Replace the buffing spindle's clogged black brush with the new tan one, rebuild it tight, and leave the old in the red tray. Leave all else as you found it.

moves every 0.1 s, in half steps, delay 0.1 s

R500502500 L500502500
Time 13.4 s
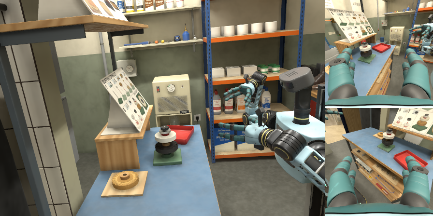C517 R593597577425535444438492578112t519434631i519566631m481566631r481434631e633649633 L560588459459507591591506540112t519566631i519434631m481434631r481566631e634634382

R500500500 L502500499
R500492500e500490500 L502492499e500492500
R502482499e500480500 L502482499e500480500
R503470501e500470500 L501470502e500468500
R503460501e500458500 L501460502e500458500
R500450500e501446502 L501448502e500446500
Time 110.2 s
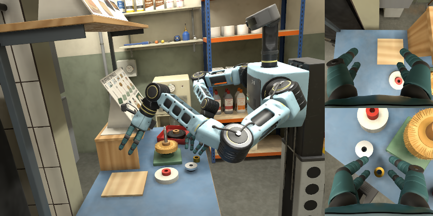C517 R525635515457585471444500583043t519470631i519529631m481530631r481470631e549573605 L461595460443582503506500600090t519553631i519447631m481447631r481553632e547583415

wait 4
R501504502 L501502502
L502502503
hold
hold
hold
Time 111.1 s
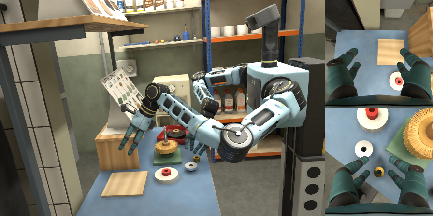C517 R525636515457585471444500583043t519470631i519529631m481530631r481470631e549573606 L460595460443582503505500600090t519553631i519447631m481447631r481553632e547583416

hold
R504516503
R505530504
R505542504
R504544503
R503542501
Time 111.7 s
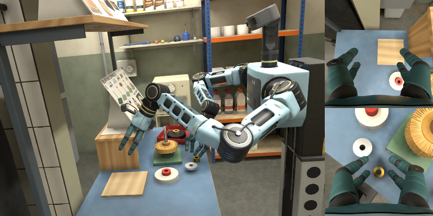C517 R525639516457585471445500583043t519470631i519529631m481530631r481470631e550575606 L461595460443582503505500600090t519553631i519447631m481447631r481553632e546583416

R503534501
R503524501
hold
hold
Rt500506500i500495500m500494500r500506500
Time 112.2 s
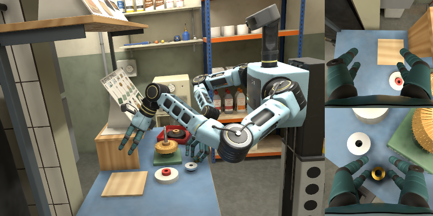C517 R525645516456585471444500583043t519470631i519529631m481530631r481470631e550578605 L461595460443582503505500600090t519553631i519447631m481447631r481553632e546583416

Rt500502499i500498500m500497499r500503499
Rt500508498i500489498m500489497r500512497
Rt500505500i500496500m500495500r500505500
Rt500504501i500496501
Rt500503501i500497501m500503501r500497501
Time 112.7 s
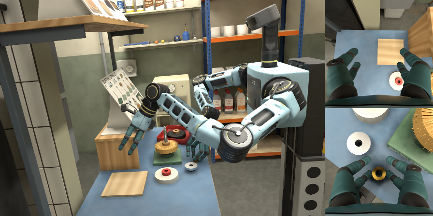C517 R525646516457585471444500583029t519477630i519522630m481523630r481478630e550578605 L461595460443582503505500600090t519553631i519447631m481447631r481553632e546583416

Rt500502499i500495499m500495499r500505499
Rt500508497i500486495m500486495r500515495
Rt500515494i500477490m500475490r500526490
Rt500514495m500475490r500525490
Rt500508497i500488495m500477491r500523491
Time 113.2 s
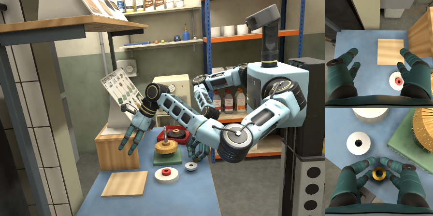C517 R525646516457585471444500583000t519489627i519506625m481521630r481480630e550578605 L460595460443582503505500600090t519553631i519447631m481447631r481553632e546583416

Rt500490505i500515507m500498501r500501501
Ri500516507
Rm500497501r500502501
Rm500495500
R502502499t500499500m500494500r500504500
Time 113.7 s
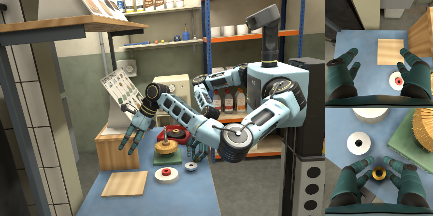C517 R525645516457585471444500583019t519482631i519517631m481522632r481478632e550578605 L461595460443582503505500600090t519553631i519447631m481447631r481553632e546583416

Rr500505499
R502498499m500494499
R502480499m500493498r500506498
R502456499
R500422500m500492498r500507498
R498396501e496442509
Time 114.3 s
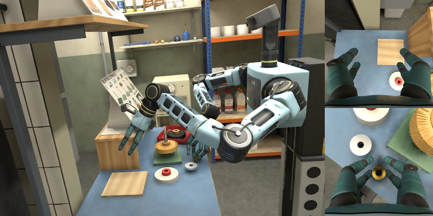C517 R525641516457585471445500583022t519481631i519519631m481521632r481478632e550577605 L460595460443582503505500600090t519553631i519447631m481447631r481553632e546583416

R495376503m500492497r500508497e498426513
R489366504500502500500m500491497
R479362507500504500500r500509497
R469362510500506500500m500491497
R452368518500510500500m500490497r500510497
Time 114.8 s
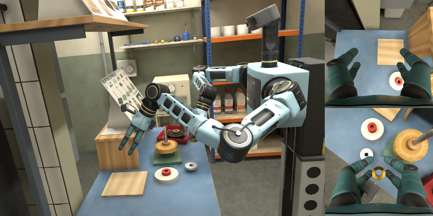C517 R523616517456585472446500584022t519481631i519519631m481521632r481478632e550564608 L461595460443582503505500600090t519553631i519447631m481447631r481553632e546583416

R435380523500514500500
R414402530500518500500m500490496r500511497
R397428537500522500500
R384458542500524500500m500489496r500512496
R382482543501524502500
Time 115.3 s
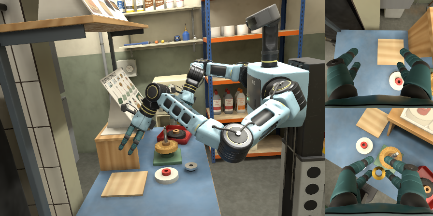C517 R507596522454586477455500589022t519481631i519519631m481521631r481478632e551554609 L461595460443582503505500600090t519553631i519447631m481447631r481553632e546583416

R402504537501520502500r500513496
R428520527501516502500m500488496
R459526516r500513496e496508497
R482528508r500514496e499504498 Le498506505
Rm500487496
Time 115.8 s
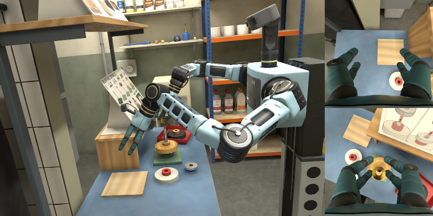C517 R490597528452586482466500594022t519481631i519519631m481521631r481479631e550555606 L460595460443582503505500600090t519553631i519447631m481447631r481553632e547583415

R501512502
Rr500515495
Rm500486496
Rr500516495
hold
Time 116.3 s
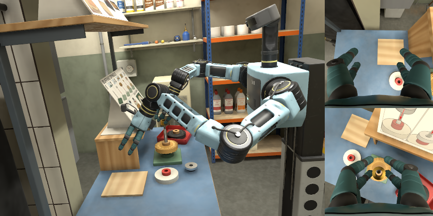C517 R490599528451585483466500594022t519481631i519519631m481521631r481479631e550555606 L461595460443582503505500600090t519553631i519447631m481447631r481553632e546583416

R503504501m500485495r500516495
R504514500499500503500m500484495
R505530502497500504500r500516495
R505544502m500483495
R505554502r500517494
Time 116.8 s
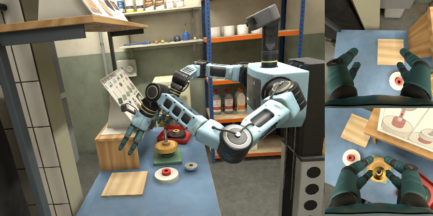C517 R490602528450585482466500594022t519481631i519519631m481521632r481479631e550556607 L461595460443582503505500600090t519553631i519447631m481447631r481553632e546583416

R504562500m500483494
R504572500m500482494
R503574501r500518494
R503574501
R503564501m500481493
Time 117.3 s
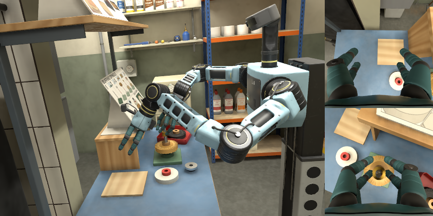C517 R490615528450585482466500594022t519481631i519519631m481521632r481479631e550562607 L461595460443582503505500600090t519553631i519447631m481447631r481553632e546583416

R503548501r500519493
R503530501
hold
Rm500480493r500520493
hold
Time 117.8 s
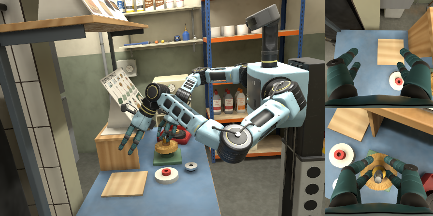C517 R490622528450584482466500594022t519481631i519519631m481521632r481479631e550566607 L461595460443582503505500600090t519553631i519447631m481447631r481553632e546583416

Rm500480492
Rr500520492
Rt500494500i500506500m500485493r500515493
Rt500489500i500511500m500491495r500509495
Rm500493495r500508495
Rm500494496r500506496
Rm500496497r500505497
Rm500497498r500504498
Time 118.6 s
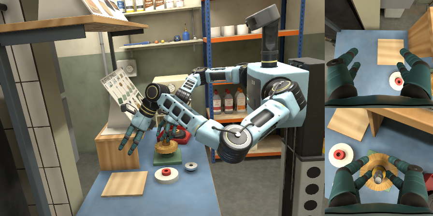C517 R490623528450585482466500594042t519471631i519529631m481521629r481478630e550566607 L460595460443582503505500600090t519553631i519447631m481447631r481553632e546584416

Rm500498499r500502499
Rm500499500r500501500
R503496501m500501501r500499500
R503476501m500502501
R503452501m500503501r500498501
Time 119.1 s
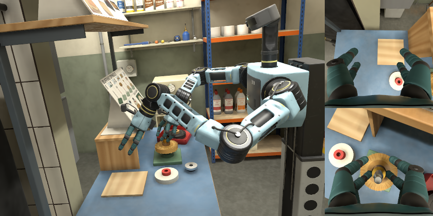C517 R490622528450585482466500594043t519470631i519530631m481523629r481477629e550566607 L461595460443582503505500600090t519553631i519447631m481447631r481553632e546583416

R502418499m500505501r500496501
R502396499m500506502r500495502
R502392492500498500500r500495501
R502402483500496500500t500496500i500504500m500507501r500493501
R499426450500490500500e482462464
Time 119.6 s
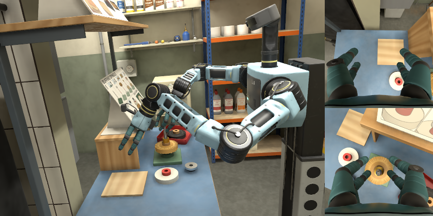C517 R490607528450584482466500594043t519470631i519530631m481528631r481472631e550560608 L461595460443582503505500600090t519553631i519447631m481447631r481553632e546583416

R499450416498484501500e469468437
R497478385499478503500e460484417
R497500369499476503500
R499524363499474503500r500499500
R499548368497476504500
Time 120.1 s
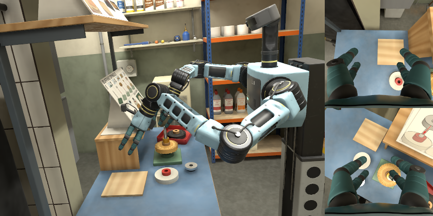C517 R489597512452584476456500590051t519467631i519533631m481533631r481467631e544555595 L460595460443582503505500600090t519553631i519447631m481447631r481553632e546583416

R500576381497478504500
R500600402497480504500
R502618426497484504500
R501626449
R502614471499494503500
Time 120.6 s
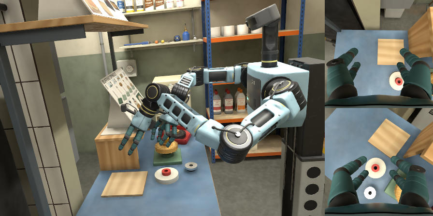C517 R488612489455584469444500583051t519466631i519533631m481533631r481467631e539562577 L461595460443582503505500600090t519553631i519447631m481447631r481553632e546583416

R504596486 L503500501
R504570495
R504548500
R503528501
hold
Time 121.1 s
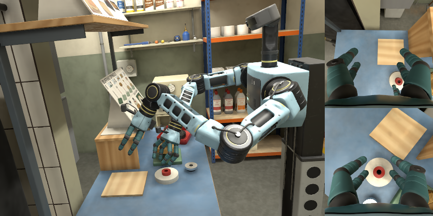C517 R488629485455583468441499581051t519466631i519533631m481533631r481467631e539571573 L461595460443582503505500600090t519553631i519447631m481447631r481553632e546583416

hold
hold
hold
R504516503
R503532505
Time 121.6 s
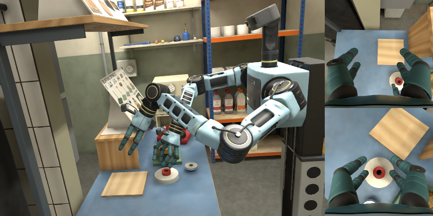C517 R488631485455583468441499581051t519466631i519533631m481533631r481467631e539572573 L461595460443582503505500600090t519553631i519447631m481447631r481553632e546583416

R503544505
R502548503
R503544501
R503536501
R503524501
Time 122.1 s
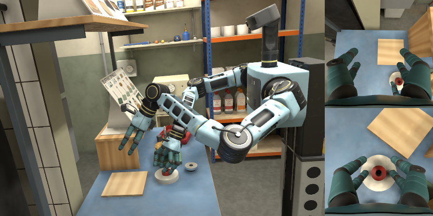C517 R489639485455583468441500581051t519466631i519533631m481533631r481467631e540575572 L461595460443582503505500600090t519553631i519447631m481447631r481553632e546583416

hold
hold
Rt500506500i500494500m500494500r500506500
Rt500502500i500496500m500496500r500504500
Rt500509498i500487497m500486497r500513497
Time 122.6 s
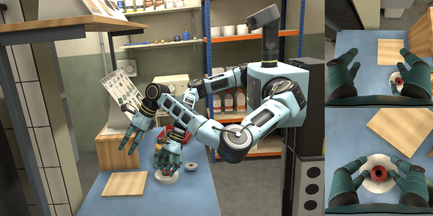C517 R489641485455583468441499581046t519469631i519531631m481531631r481469631e540577572 L461595460443582503505500600090t519553631i519447631m481447631r481553632e546583416

Rt500505500i500495500m500494500r500505500
Rt500505500i500495500m500495500r500505500
Rt500500501i500500501m500499500r500501500
Rt500506498i500489497m500487497r500513497
Rt500513495i500479492m500477492r500523492
Rt500516494i500476490m500473489r500527490
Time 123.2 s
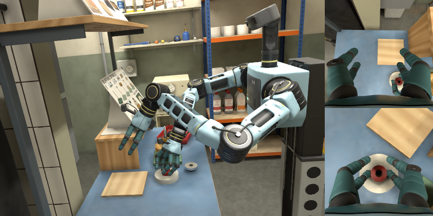C517 R489641485455583468441499581031t519476631i519523631m481525631r481474631e540577572 L461595460443582503505500600090t519553631i519447631m481447631r481553632e546583416

Rt500509497i500486494m500476491r500524491
Rt500491504i500515506m500499500r500502500
Rm500499501r500503501
Rm500498501
Rm500496500
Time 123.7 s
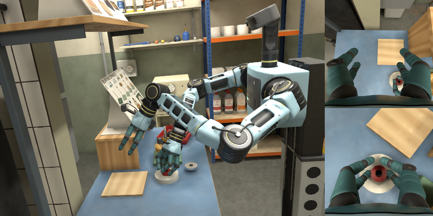C517 R489641485455583468441499581018t519481630i519515629m481526631r481474631e540577572 L461595460443582503505500600090t519553631i519447631m481447631r481553632e546583416

Rr500505500
Rm500495499r500505499
Rm500494499r500506499
R501500502
R501480502r500507498
R501454502m500493498
R501416502r500508498
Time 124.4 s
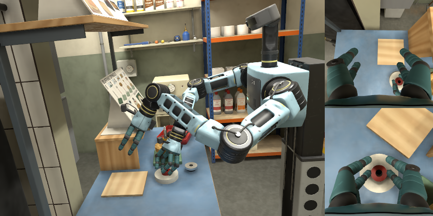C517 R489640485455583468441499581029t519477631i519522631m481526632r481475632e540576572 L460595460443582503505500600090t519553631i519447631m481447631r481553632e546583416

R504388503m500492498r500508498
R503368510500502500500
R504358519500504500500m500491498r500509497
R503356530500506500500
R503360546500508500500m500490497r500509497
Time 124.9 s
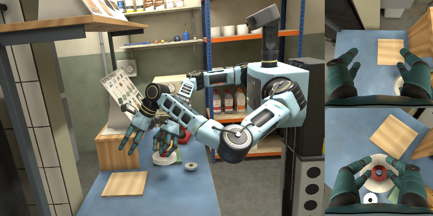C517 R489616487454583468442500582029t519477631i519523631m481526632r481475632e539566576 L461595460443582503505500600090t519553631i519447631m481447631r481553632e547583416

R505370566500512500500
R504384589500516500500m500489497r500510497
R505408612500520500500
R507434627499524498500m500489497r500511497e534464593
R507462638501526497500
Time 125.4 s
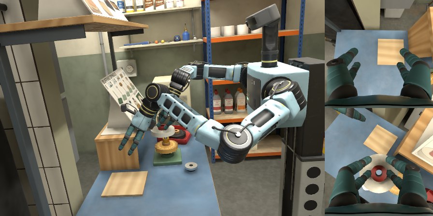C517 R489593503451583472451500587029t519477631i519523631m481525631r481475631e542555588 L461595460443582503505500600090t519553631i519447631m481447631r481553632e547583416

R507484638502528499500m500488497r500512497
R507506618502522499500
R506520588502518499500m500487497
R504528553r500513497
R503528526
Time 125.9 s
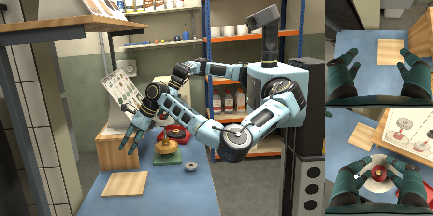C517 R490591526447583480465500593029t519477631i519523631m481525631r481475631e550553606 L461595460443582503505500600090t519553631i519447631m481447631r481553632e546583416

Rm500486496
Rr500514497
hold
R503502501m500485496
Rr500515496
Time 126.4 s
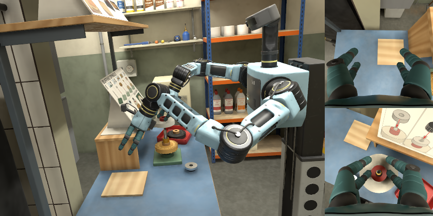C517 R490594528448583481466500594029t519477631i519523631m481525631r481475632e551554608 L461595460443582503505500600090t519553631i519447631m481447631r481553632e546583416

hold
R503504501m500484495
R504516500r500516495
R504534500
R504550500
R504560500m500483495r500517495
R504568503
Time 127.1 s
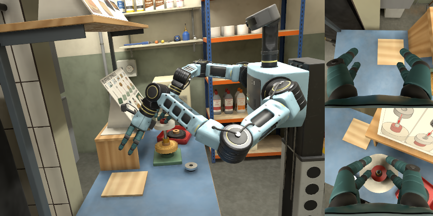C517 R490598528448583482466499594029t519477631i519523631m481525631r481475632e550556608 L461595460443582503505500600090t519553631i519447631m481447631r481553632e546583416

R503572501
R503564501m500482495r500518495
R503552501
R503532501r500518494
Rm500481494
